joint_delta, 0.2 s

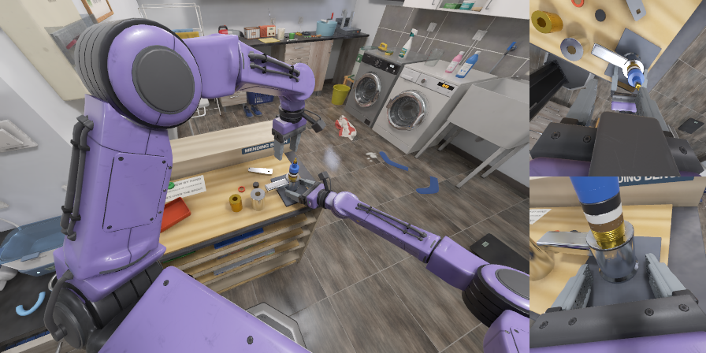R joints 77 21 76 80 -30 -9 112, 581 117 41, 33 86 -39, 93 -36 0, 78. L joints 148 0 13 81 16 -81 101, 556 168 234, 0 1 -100, 90 -43 -1, 58. Torso joints 756. Base. Head 26 48. Camera 116 33 610, 60 29 -74, 44 -90 0

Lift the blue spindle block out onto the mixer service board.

R503486481482501495507500 L398473515408487518458500 T499 B500500500
